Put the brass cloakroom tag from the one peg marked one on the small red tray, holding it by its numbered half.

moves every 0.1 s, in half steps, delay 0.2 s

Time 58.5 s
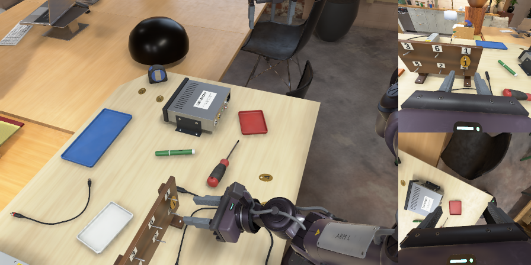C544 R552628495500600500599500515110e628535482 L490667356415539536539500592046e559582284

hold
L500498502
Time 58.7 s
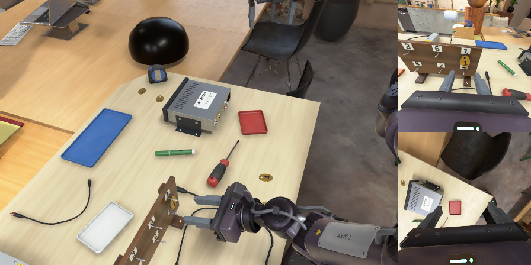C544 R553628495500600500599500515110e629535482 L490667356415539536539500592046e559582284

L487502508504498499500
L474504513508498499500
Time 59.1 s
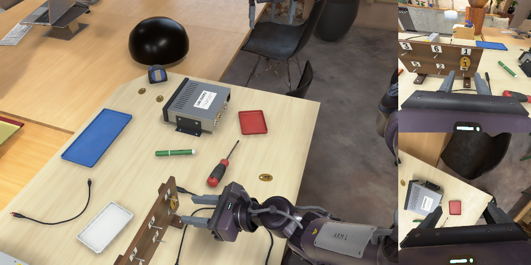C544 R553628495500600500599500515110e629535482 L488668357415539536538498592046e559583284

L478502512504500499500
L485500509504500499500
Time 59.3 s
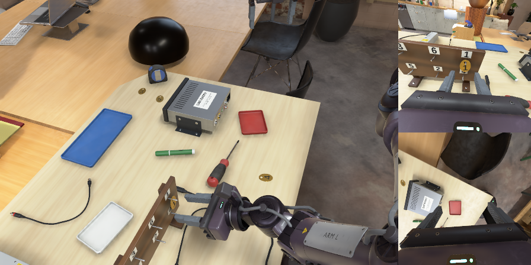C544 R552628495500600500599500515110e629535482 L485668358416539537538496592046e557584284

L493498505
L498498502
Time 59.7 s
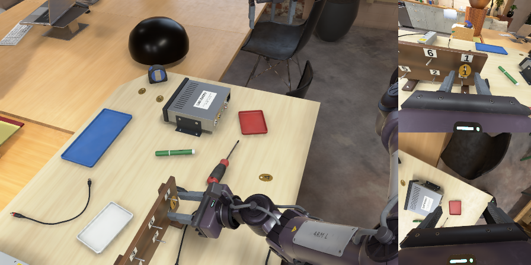C544 R552628495500600500599500515110e629535482 L480669360416539538538493592046e556586285

hold
L504498499500500500495
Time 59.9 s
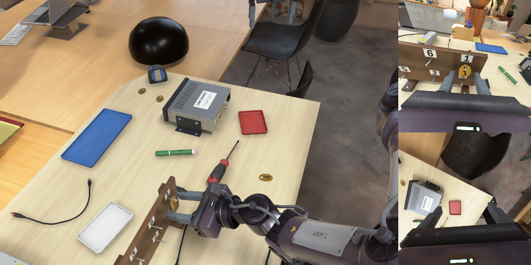C544 R553628495500600500599500515110e629535482 L480669360416539538538493592046e555586285

hold
hold
L502498502498500500495
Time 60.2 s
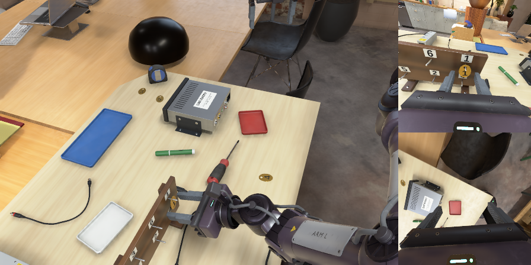C544 R552628495500600500599500515110e629535482 L480669360416539538538493592046e555586285

hold
L504498501500500500495
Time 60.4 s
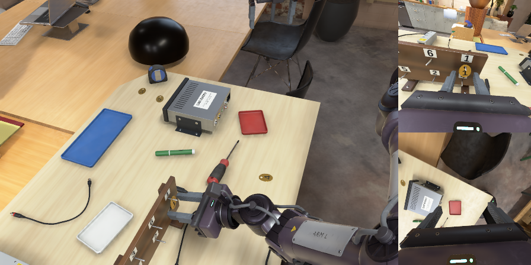C544 R552628495500600500599500515110e629535482 L480669360416539538538493592037e555586285

hold
L504498499500500500495
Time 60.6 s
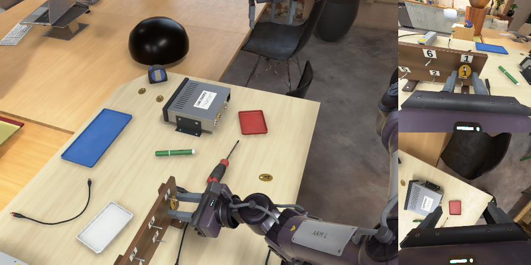C544 R552628495500600500599500515110e629535482 L480669360416539538538494592037e555586285

hold
L502498502500500502495
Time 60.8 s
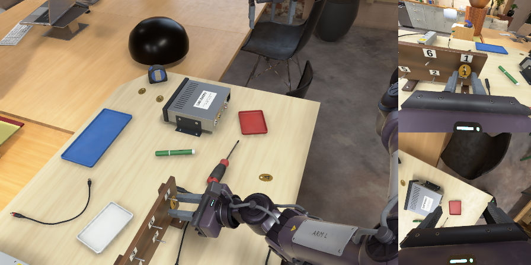C544 R552628495500600500599500515110e629535482 L480669360416539538538493592027e555586285

hold
L502498500500500500495
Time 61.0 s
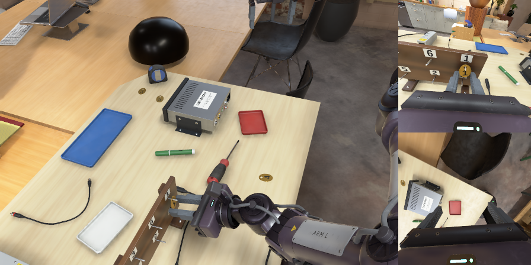C544 R552628495500600500599500515110e629535482 L480669360416539538538493592027e556586285

hold
hold
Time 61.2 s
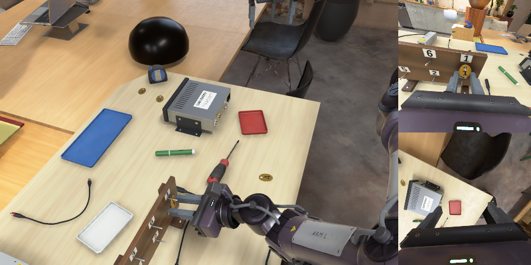C544 R552628495500600500599500515110e629535482 L480669360416539538538493592027e555586285

hold
L508496499
L512494498
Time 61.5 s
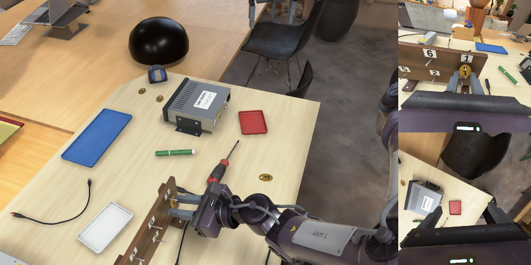C544 R552628495500600500599500515110e629535482 L480669360416539538538493592027e555586285

L517492495
L525492491
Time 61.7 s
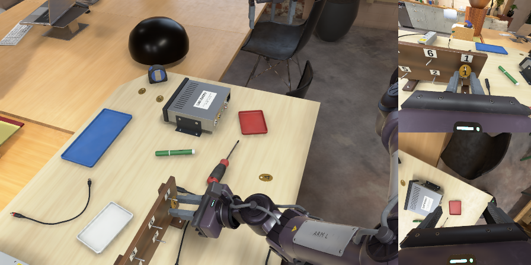C544 R552628495500600500599500515110e629535482 L481669360416539538538493592027e556586285

L532490488
L535488490500500500500
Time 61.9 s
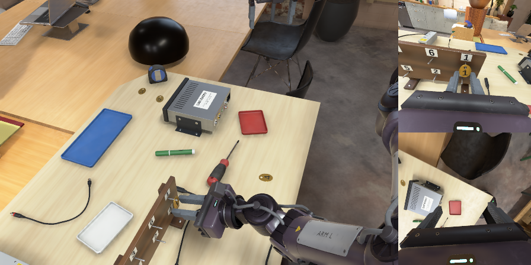C544 R552628495500600500599500515110e629535482 L482668360416539538538493592027e556585285

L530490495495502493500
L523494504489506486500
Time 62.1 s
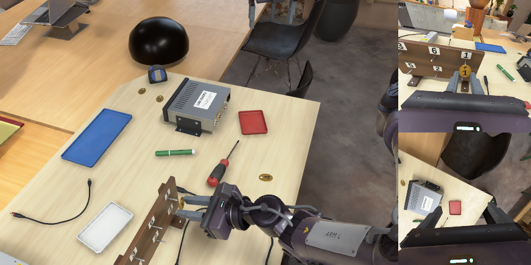C544 R552628495500600500599500515110e629535482 L486667358416539538538493592027e558583284

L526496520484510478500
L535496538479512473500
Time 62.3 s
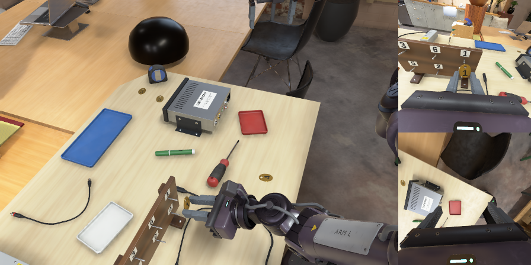C544 R553628495500600500599500515110e629535482 L488666357417541538539494592027e561580283

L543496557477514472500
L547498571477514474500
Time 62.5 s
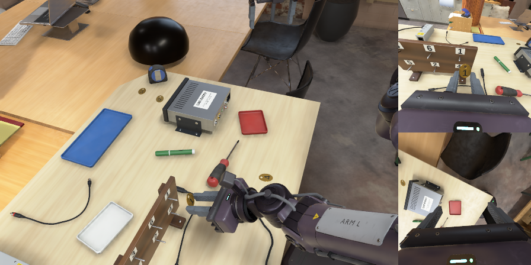C544 R552628495500600500599500515110e629535482 L491666361424553538543497590027e564577283

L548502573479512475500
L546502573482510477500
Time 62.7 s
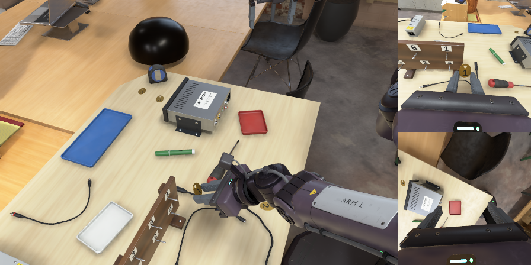C544 R553628495500600500599500515110e629535482 L496666368432563537547500588027e566575283

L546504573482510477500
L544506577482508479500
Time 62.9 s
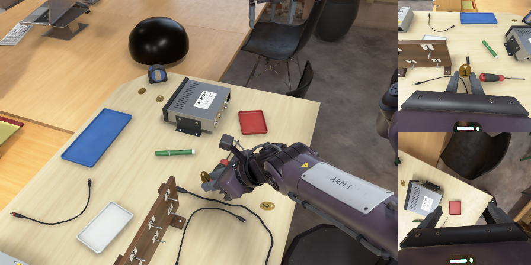C544 R553628495500600500599500515110e629535482 L501666376439572535551502586027e561579284

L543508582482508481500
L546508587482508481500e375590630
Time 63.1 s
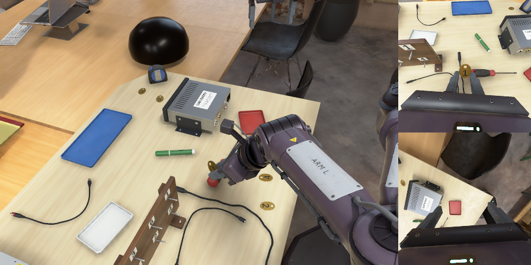C544 R552628495500600501599500515110e629535482 L506666384447579532555503584027e551587287

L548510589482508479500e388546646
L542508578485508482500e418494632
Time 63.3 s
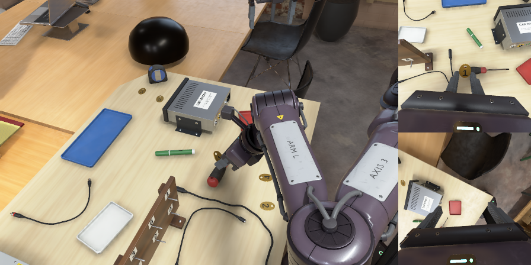C544 R552628495500600501599500515110e629535482 L510667393454584529558504582027e538598297

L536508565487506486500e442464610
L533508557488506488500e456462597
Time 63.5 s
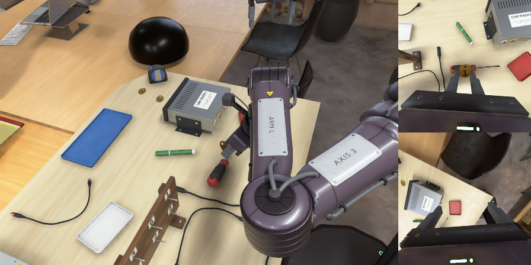C544 R552628495500600501599500515110e629535482 L514668401459588526560504580027e526604312

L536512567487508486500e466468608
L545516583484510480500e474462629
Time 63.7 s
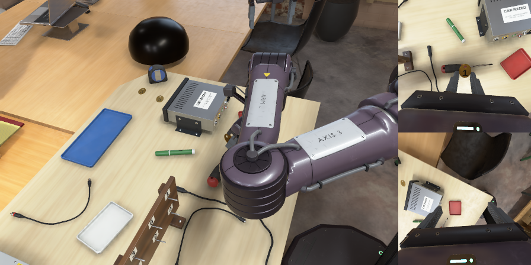C544 R552628496500600500599500515110e629535482 L518669410466591521562505578027e519600325

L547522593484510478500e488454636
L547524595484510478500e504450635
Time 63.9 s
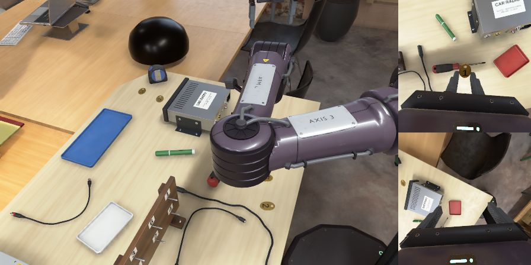C544 R553627495500600501599500515110e629535482 L521670416470594518564506576027e516596336

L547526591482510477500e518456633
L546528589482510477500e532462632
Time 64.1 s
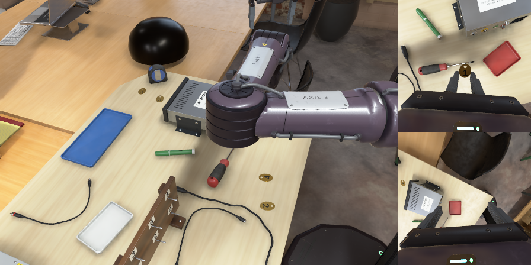C544 R552628495500600500599500515110e629535482 L527674428480597511568505573027e514591352

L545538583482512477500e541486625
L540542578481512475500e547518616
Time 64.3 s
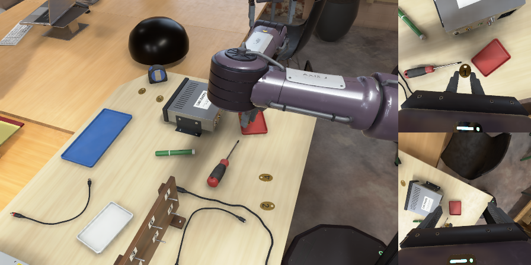C544 R553627496500600500599500515110e629535482 L532677439490599504571505570027e516586367

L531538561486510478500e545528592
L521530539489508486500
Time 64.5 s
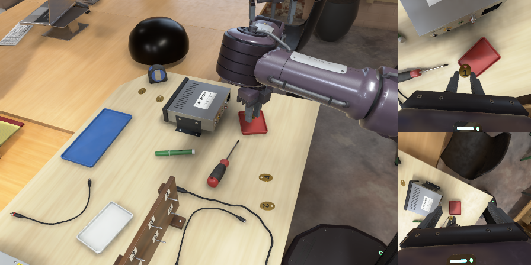C544 R553628496500600500599500515110e629535482 L537682448499600496575503566027e521584381

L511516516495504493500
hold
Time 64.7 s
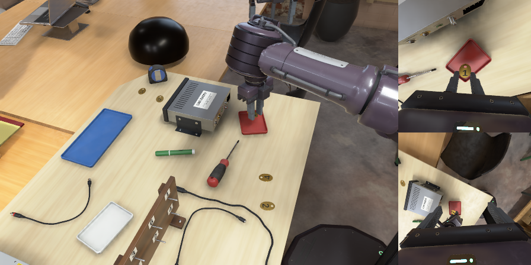C544 R553628496500600500599500515110e629535482 L540686455506599491577501563027e526587392

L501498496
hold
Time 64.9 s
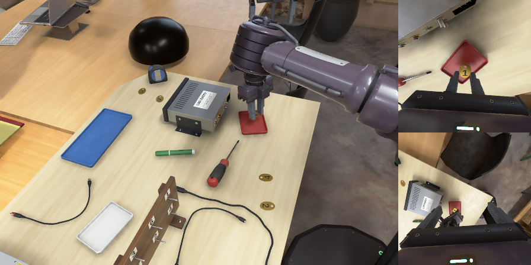C544 R553628496500600500599500515110e629535482 L541687456508599489578501562027e529588396

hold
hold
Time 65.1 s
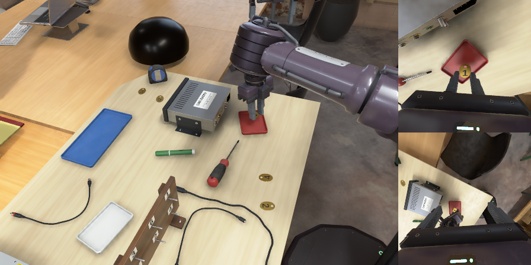C544 R553628496500600500599500515110e629535482 L541687456508599489578501562027e528589396

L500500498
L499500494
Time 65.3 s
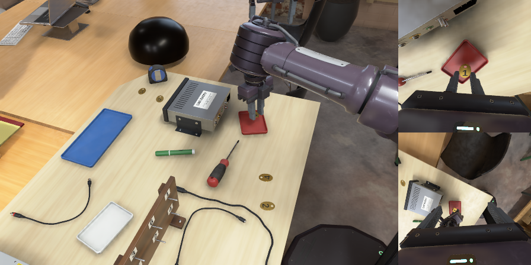C544 R553628496500600500599500515110e629535482 L541687456508599489578501562027e528589396

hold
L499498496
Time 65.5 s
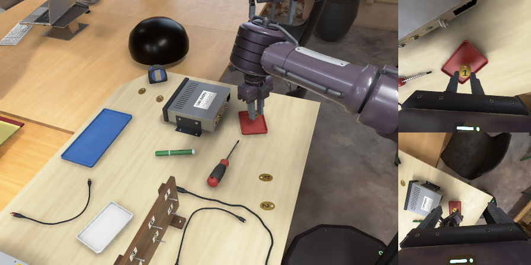C544 R553628496500600500599500515110e629535482 L541687456508599489578501562027e528589396

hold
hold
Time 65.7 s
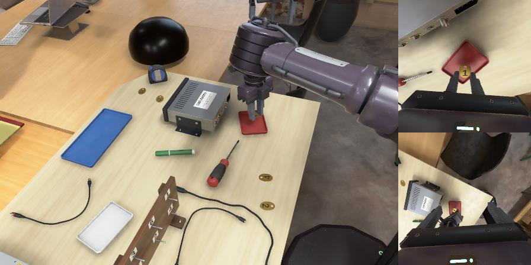C544 R553628496500600500599500515110e629535482 L541688456508599489578501562027e528589395

L498512498500500498500
L496526499
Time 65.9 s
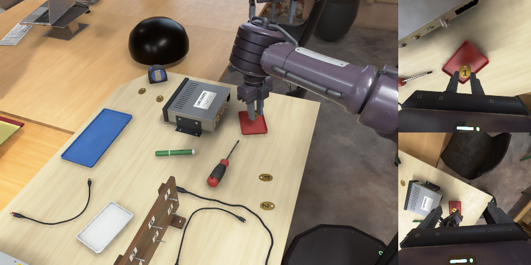C544 R553628496500600500599500515110e629535482 L540687456508599489578501563027e528589395

L498530498
L498524498
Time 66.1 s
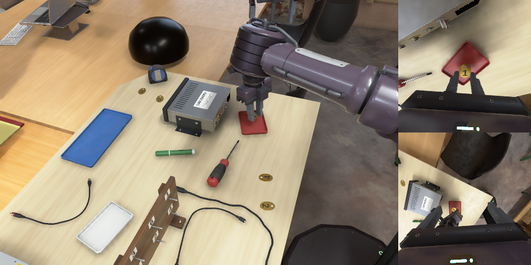C544 R553628496500600500599500515110e629535482 L540689456509599489578500563027e528589396

L499516496
L502508498
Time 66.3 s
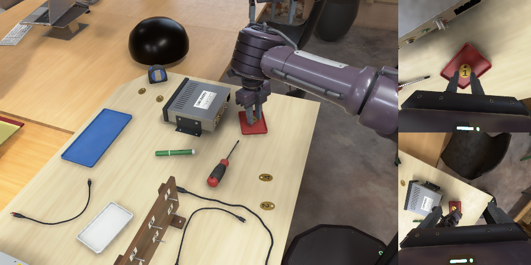C544 R553628496500600500599500515110e629535482 L540693456509599489578500562027e529592396

L502504498
hold
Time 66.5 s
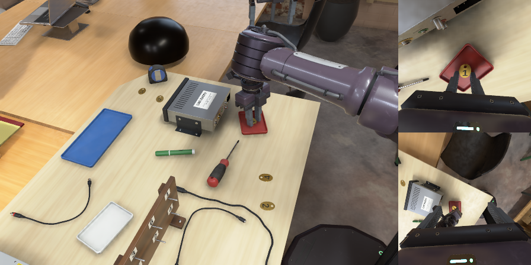C544 R553628496500600500599500515110e629535482 L539694456509599489578500562027e529593397

hold
hold
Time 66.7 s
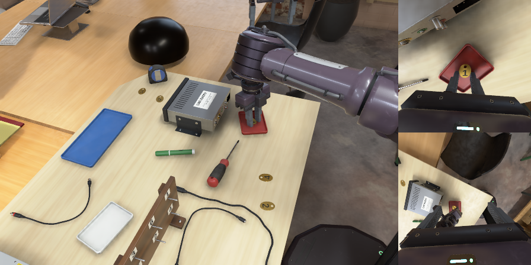C544 R553628496500600500599500515110e629535482 L539695456509599489578500563027e529593397

hold
hold
L504496497
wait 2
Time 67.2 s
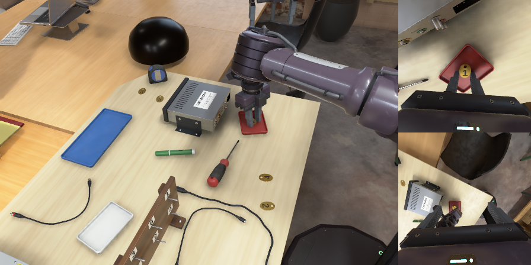C544 R553628496500600500599500515110e629535482 L539695456509599489578500563027e529593397

hold
L499500496500500500512
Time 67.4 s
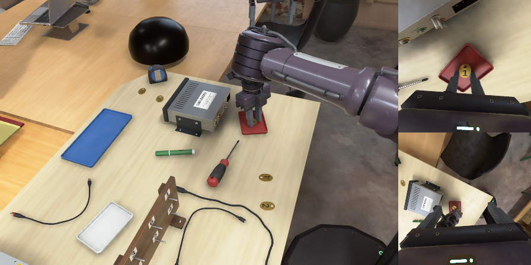C544 R553628496500600500599500515110e629535482 L540695456509599489578500563027e529593397

hold
L502498498
hold
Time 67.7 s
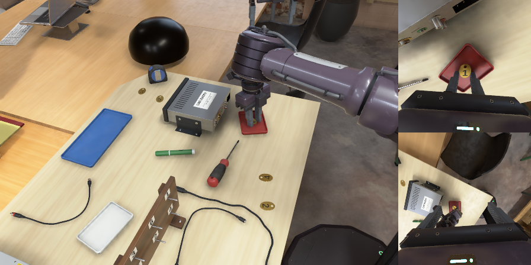C544 R553628496500600500599500515110e629535482 L540695456509599489578500562027e529593397

hold
hold
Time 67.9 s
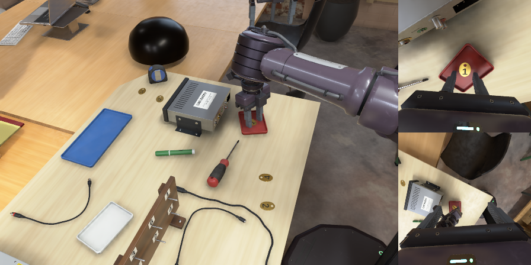C544 R553628496500600500599500515110e629535482 L540695456509599489578500562039e529593397

L502492498
L500478498
L498456498500500500517
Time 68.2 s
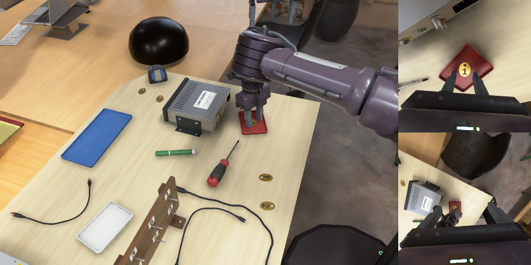C544 R553628496500600500599500515110e629535482 L540695456509599489578500563039e529593397

L498432500e499462496
L498422502500500500528e503444495
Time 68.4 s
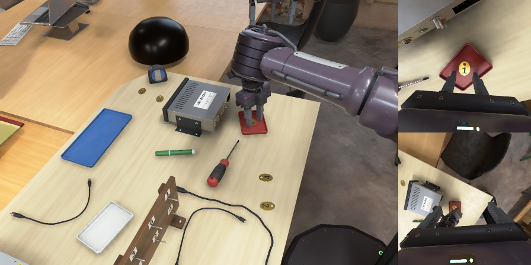C544 R553628496500600500599500515110e629535482 L540694456509599489578500562039e529592396

L498424500e510440500
L500438500e513450502
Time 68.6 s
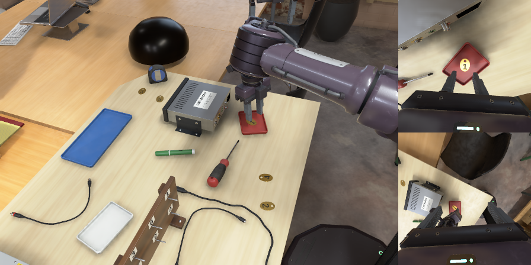C544 R553628496500600500599500515110e629535482 L539685456509599489578500562039e528588395

L500458500e511466502
L500478498e507488505
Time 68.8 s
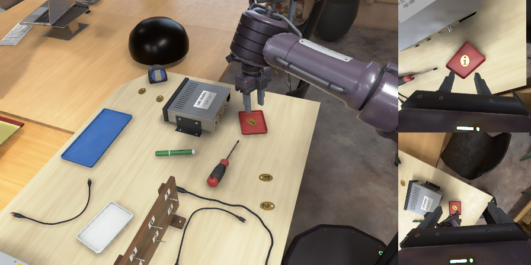C544 R553628496500600500599500515110e629535482 L539679457509599489578500562047e529581395

hold
hold
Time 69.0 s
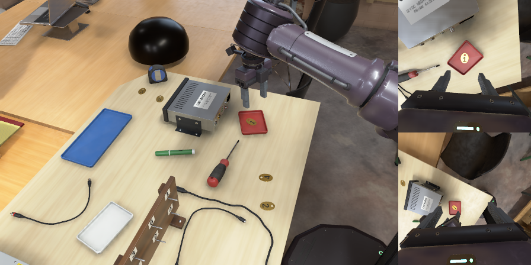C544 R553628496500600500599500515110e629535482 L539672457509599489578500562067e530576395

hold
hold
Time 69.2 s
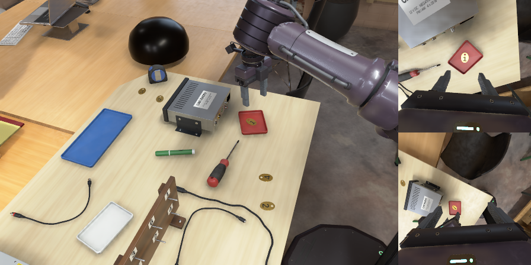C544 R553628496500600500599500515110e629535482 L539671457509599489578500562067e530576395

hold
hold
